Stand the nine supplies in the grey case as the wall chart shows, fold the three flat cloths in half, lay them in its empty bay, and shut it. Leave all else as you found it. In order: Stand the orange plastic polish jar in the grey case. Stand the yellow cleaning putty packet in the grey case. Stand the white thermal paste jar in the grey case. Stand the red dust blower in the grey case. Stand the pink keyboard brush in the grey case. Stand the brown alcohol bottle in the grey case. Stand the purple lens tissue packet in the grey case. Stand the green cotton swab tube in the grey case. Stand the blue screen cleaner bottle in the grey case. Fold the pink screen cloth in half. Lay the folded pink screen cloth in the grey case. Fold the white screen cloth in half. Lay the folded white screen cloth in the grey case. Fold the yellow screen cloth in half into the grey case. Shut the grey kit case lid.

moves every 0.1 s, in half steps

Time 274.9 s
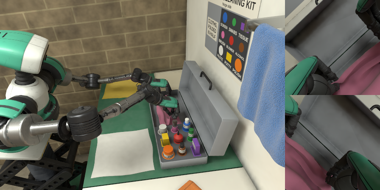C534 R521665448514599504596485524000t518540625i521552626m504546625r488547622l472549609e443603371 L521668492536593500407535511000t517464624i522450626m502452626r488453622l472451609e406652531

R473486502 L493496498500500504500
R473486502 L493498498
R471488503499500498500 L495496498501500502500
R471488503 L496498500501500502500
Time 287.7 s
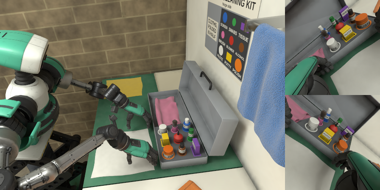C534 R482669383498600503599501512078t515500625i521593625m504593625r487594622l472595607e405604314 L479669434498600497400498498078t515500625i521407625m504407626r487407622l472405607e419655506

L499504498
hold
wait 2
Lt501494500
Lt503480500
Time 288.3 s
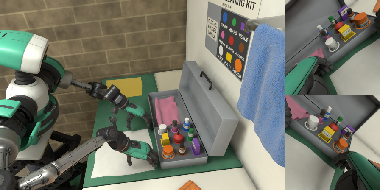C534 R482669383498600503599501512078t515500625i521593625m504593625r487594622l472595607e404605314 L479670434498600497400498498077t515499625i521407625m504407626r487407622l472405607e419655505

Lt503473501
Lt502478501
Lt502480499
Lt501486499
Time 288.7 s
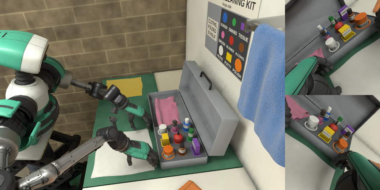C534 R482669383498600503599501512078t515500625i521593625m504593625r487594622l472595607e404605314 L479670434498600497400498498048t518470626i521407625m504407626r487407622l472405607e419655505

hold
hold
hold
hold
Rt502514500
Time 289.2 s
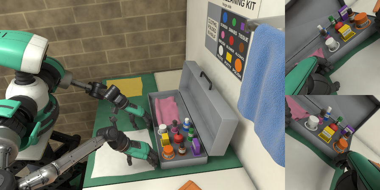C534 R482669383498600503599501512078t515500625i521593625m504593625r487594622l472595607e404605314 L479670434498600497400498498039t519461625i521407625m504407626r487407622l472405607e419655505

Rt504529500
Rt502523501
Rt502519500
Rt501516499
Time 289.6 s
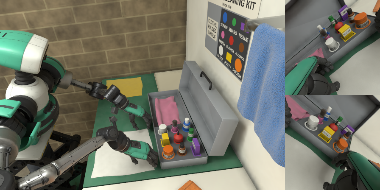C534 R482669383498600503599501512051t518527626i521593625m504593625r487594622l472595607e404605314 L479670434498600497400498498039t519461625i521407625m504407626r487407622l472405607e419655505

hold
hold
Rt500502500
hold
hold
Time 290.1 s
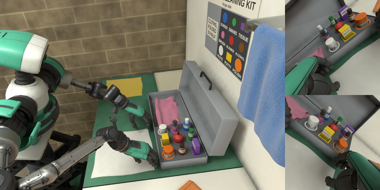C534 R482669383498600503599501512040t519539625i521593625m504593625r487594622l472595607e404605314 L479670434498600497400498498039t519461625i521407625m504407626r487407622l472405607e419655505

hold
R500502500 L500502500
R500504500501500502500 L500504500
R501508502 L500508500
R501510502 L502510499
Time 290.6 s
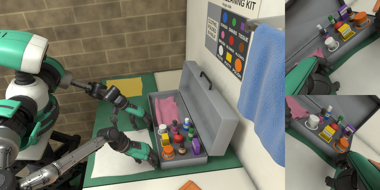C534 R482671383498600503599502512039t519539625i521593625m504593625r487594622l472595607e405605314 L479671434498600497400498498039t519461625i521407625m504407626r487407622l472405607e419655506

R500512500 L502512499
R502510499 L502510499499500503500
R502510499498500501500 L500510500
R501512502 L499510498
